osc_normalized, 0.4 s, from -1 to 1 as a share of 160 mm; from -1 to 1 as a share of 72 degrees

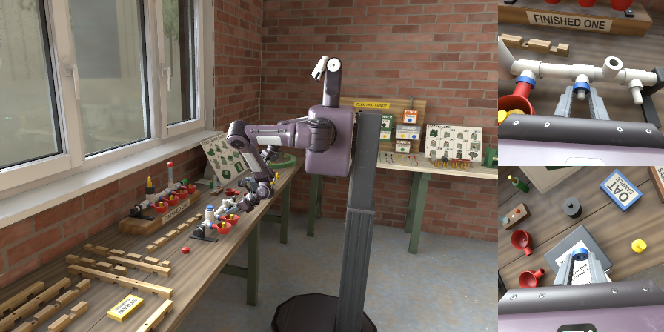R 452 -401 129, 42 1 -91, -40 -90 -19, 24. L 475 75 44, 82 -1 -57, -1 -100 0, 26. Base. Camera -70 1509 692, 29 -92 -27, -95 -31 2

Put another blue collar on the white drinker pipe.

[0.000, 0.000, 0.000, 0.000, 0.000, 0.000, 1.00, -0.002, -0.001, 0.002, 0.000, 0.000, 0.000, 0.21, 0.000, 0.000, 0.000]
